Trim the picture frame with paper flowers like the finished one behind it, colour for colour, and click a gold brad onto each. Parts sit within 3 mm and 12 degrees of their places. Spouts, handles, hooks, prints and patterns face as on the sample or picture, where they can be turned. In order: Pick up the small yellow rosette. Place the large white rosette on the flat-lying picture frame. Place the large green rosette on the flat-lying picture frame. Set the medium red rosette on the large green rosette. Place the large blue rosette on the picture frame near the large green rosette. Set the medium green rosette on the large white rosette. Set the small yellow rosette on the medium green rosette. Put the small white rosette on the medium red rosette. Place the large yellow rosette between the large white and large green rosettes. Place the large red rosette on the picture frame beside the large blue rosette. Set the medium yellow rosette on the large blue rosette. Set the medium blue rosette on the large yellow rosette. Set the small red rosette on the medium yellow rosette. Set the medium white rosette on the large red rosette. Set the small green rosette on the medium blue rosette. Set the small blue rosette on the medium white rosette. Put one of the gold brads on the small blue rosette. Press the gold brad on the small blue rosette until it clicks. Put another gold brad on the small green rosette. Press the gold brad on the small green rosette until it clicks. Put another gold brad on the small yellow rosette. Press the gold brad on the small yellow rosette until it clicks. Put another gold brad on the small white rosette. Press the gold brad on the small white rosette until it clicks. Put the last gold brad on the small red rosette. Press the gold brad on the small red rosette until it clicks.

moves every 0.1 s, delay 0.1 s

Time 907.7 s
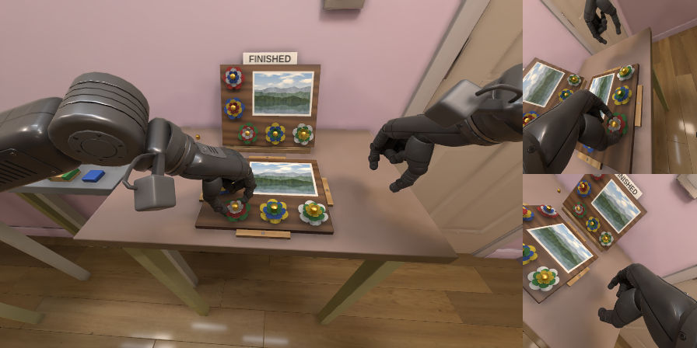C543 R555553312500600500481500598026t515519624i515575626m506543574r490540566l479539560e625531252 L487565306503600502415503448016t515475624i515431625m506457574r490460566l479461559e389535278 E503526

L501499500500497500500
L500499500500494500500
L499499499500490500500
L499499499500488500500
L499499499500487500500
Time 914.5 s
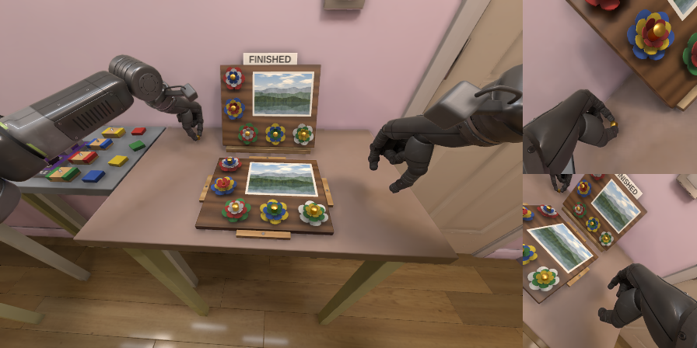C543 R555554312500600500481500598026t515519624i515575626m506543574r490540566l479539560e625531252 L449571378501600503470503405001t515465624i516442625m507456571r490460563l479461557e401538287 E503526

L501491498i501506498m500500497r500500497l500500498
L503485492500501500500m500500497r500499497l500500498
L507482485500502500500
L512483475501503500500m500500497e490491492
L518487465500505500500r499499499l500499499
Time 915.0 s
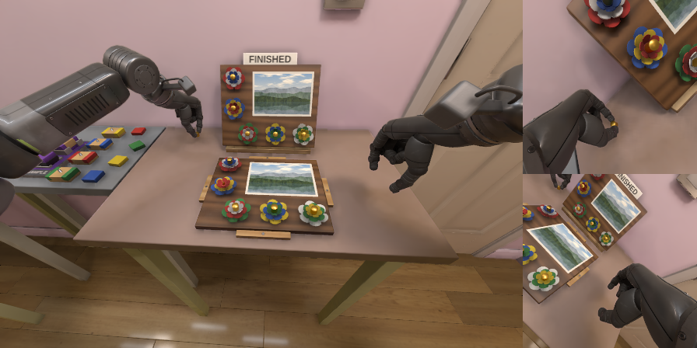C543 R555553312500600500481500598026t515519624i515575626m506543574r490540566l479539560e625531252 L451566374501600504469504405001t515465624i516442625m507456567r491459559l479460553e399535285 E503526

L521491458500506500500
L523493454500507499500
L523495453499507499500
L523495453499507500500e490496491
L524495453499507500500e493495493
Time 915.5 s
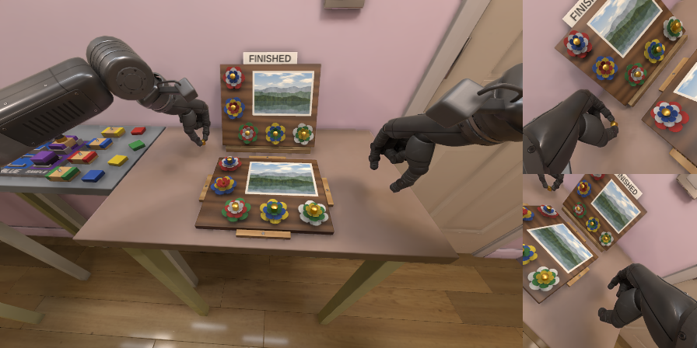C543 R555553312500600500481500598026t515519624i515575626m506543574r490540566l479539560e625531252 L463562352502600504458504409001t515465624i516442625m507456565r490459558l478459552e392533279 E503526

L524495453499507500500e496495495
L523495455500507500500e497496496
L521495459500507500500e498495497
L517496466499506500500e500496499
L513497473499504500500e501496500
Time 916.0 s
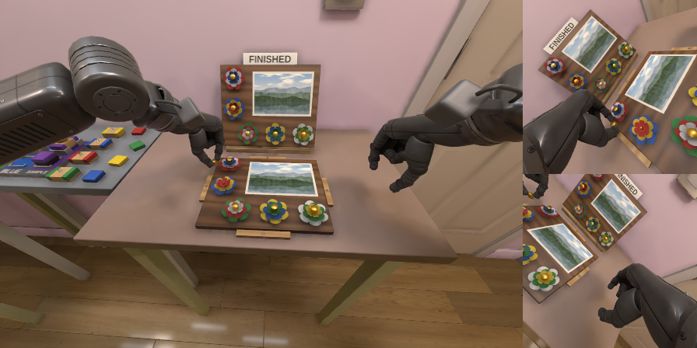C543 R555553312500600500481500598026t515519624i515575626m506543574r490540566l479539560e625531252 L474560330502600504448504415001t515465624i516442625m507456565r490459558l478459552e390531277 E503526

L509497481
L505499488500502500500
L502498494
hold
hold
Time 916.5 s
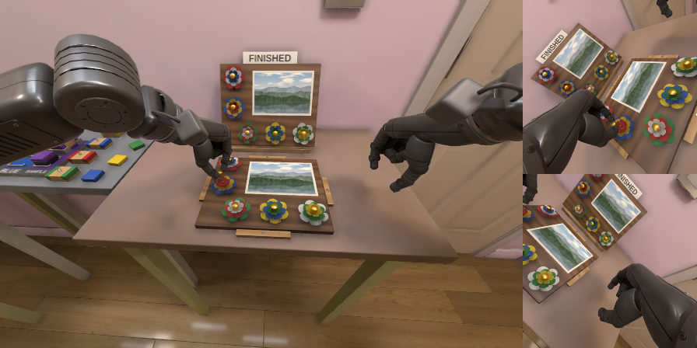C543 R555553312500600500481500598026t515519624i515575626m506543574r490540566l479539560e625531252 L478559323502600504444504417001t515465624i516442625m507456565r490459558l478459552e390530277 E503526

L500499500
hold
L501500499
L501502499
L501505499
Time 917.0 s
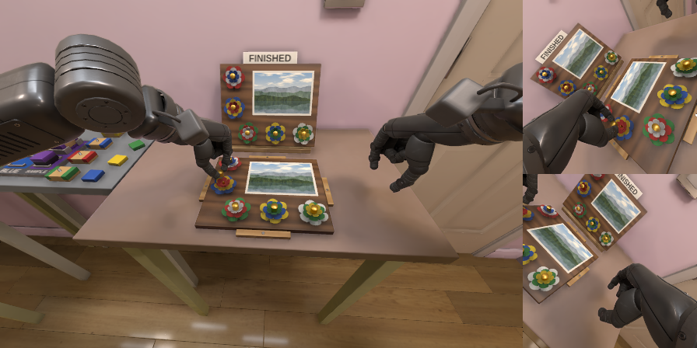C543 R555553312500600500481500598026t515519624i515575626m506543574r490540566l479539560e625531252 L478560323502600504444504417001t515465624i516442625m507456565r490459558l478459552e390530277 E503526

L501507499
L501507499
L501506499
L500505499
L499504499
